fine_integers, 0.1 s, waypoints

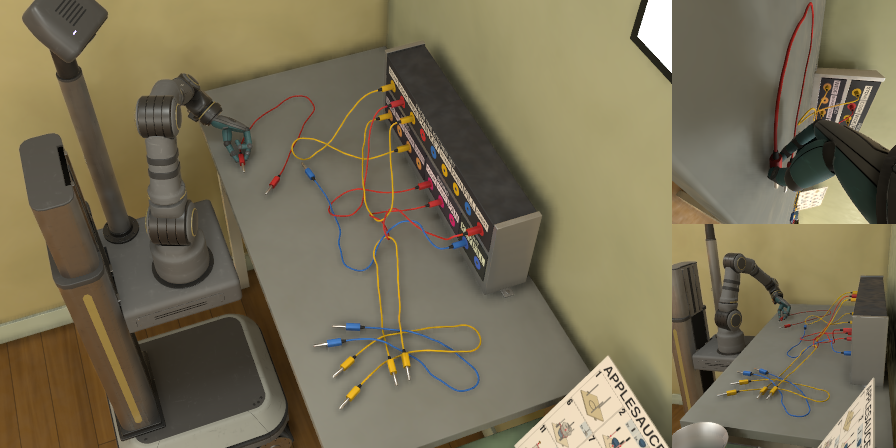R 272 189 12, -8 -72 -69, 99 -11 0, 2, tips 13 29 104, 13 50 105, 6 37 60. Base. Camera 3 -1335 1580, 20 61 -77, 94 -34 -2
27232,18922,1176,18595,16566,-7904,223,1251,2890,10428,1309,5041,10508,551,3705,6050,0,0,0

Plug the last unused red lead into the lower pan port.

27220,18925,2100,18610,16621,-7921,0,1430,4248,9984,1548,3745,10037,553,3708,5620,7,5,0
